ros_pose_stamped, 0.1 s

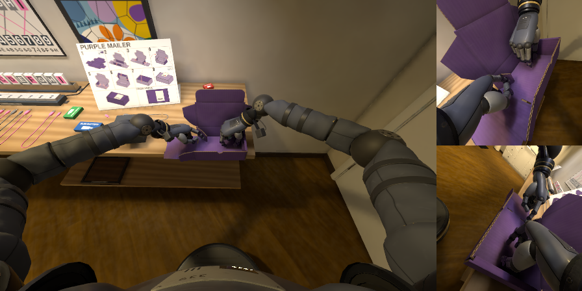R 554 -48 817, 1 -1 -100, 0 100 -1, 17, tips 13 22 125, 17 65 125, 7 44 74, -10 40 66, -22 39 60. L 543 116 821, -10 -25 -96, -78 62 -8, 0, tips 32 -78 94, 29 -108 122, 5 -40 64, -10 -38 59, -22 -37 54. Base. Head 0 52. Camera 122 0 1362, 62 0 -79, 0 -100 0
right_pose: {position: {x: 0.5542, y: -0.0476, z: 0.8174}, orientation: {x: 0.000, y: 1.000, z: -0.005, w: 0.007}}
right_gripper: {position: 0.0167}
right_thumb: {thumb_x: 0.0127, thumb_y: 0.0225, thumb_z: 0.1246}
right_index: {index_x: 0.0167, index_y: 0.0648, index_z: 0.1246}
right_middle: {middle_x: 0.0066, middle_y: 0.0437, middle_z: 0.0745}
right_ring: {ring_x: -0.0099, ring_y: 0.0404, ring_z: 0.0658}
right_little: {little_x: -0.0217, little_y: 0.0388, little_z: 0.0596}
left_pose: {position: {x: 0.5433, y: 0.1157, z: 0.8213}, orientation: {x: 0.427, y: -0.894, z: 0.093, w: 0.099}}
left_gripper: {position: 0.0000}
left_thumb: {thumb_x: 0.0324, thumb_y: -0.0781, thumb_z: 0.0944}
left_index: {index_x: 0.0286, index_y: -0.1076, index_z: 0.1220}
left_middle: {middle_x: 0.0054, middle_y: -0.0402, middle_z: 0.0637}
left_ring: {ring_x: -0.0095, ring_y: -0.0377, ring_z: 0.0585}
left_little: {little_x: -0.0222, little_y: -0.0372, little_z: 0.0541}
base: {forward: 0.0000, left: 0.0000, turn_left: 0.000}
head: {pan: 0.001, tilt: 0.908}

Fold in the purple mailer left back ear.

right_pose: {position: {x: 0.5488, y: -0.0485, z: 0.7984}, orientation: {x: -0.002, y: 1.000, z: -0.002, w: -0.003}}
right_gripper: {position: 0.0007}
right_thumb: {thumb_x: 0.0225, thumb_y: 0.0305, thumb_z: 0.1236}
right_index: {index_x: 0.0168, index_y: 0.0633, index_z: 0.1243}
right_middle: {middle_x: 0.0065, middle_y: 0.0437, middle_z: 0.0742}
right_ring: {ring_x: -0.0099, ring_y: 0.0404, ring_z: 0.0657}
right_little: {little_x: -0.0215, little_y: 0.0387, little_z: 0.0595}
left_pose: {position: {x: 0.5590, y: 0.1027, z: 0.8202}, orientation: {x: 0.426, y: -0.894, z: 0.094, w: 0.100}}
left_thumb: {thumb_x: 0.0325, thumb_y: -0.0782, thumb_z: 0.0948}
left_index: {index_x: 0.0289, index_y: -0.1096, index_z: 0.1219}
left_middle: {middle_x: 0.0053, middle_y: -0.0398, middle_z: 0.0641}
left_ring: {ring_x: -0.0096, ring_y: -0.0378, ring_z: 0.0585}
left_little: {little_x: -0.0221, little_y: -0.0373, little_z: 0.0540}
head: {pan: -0.001, tilt: 0.908}
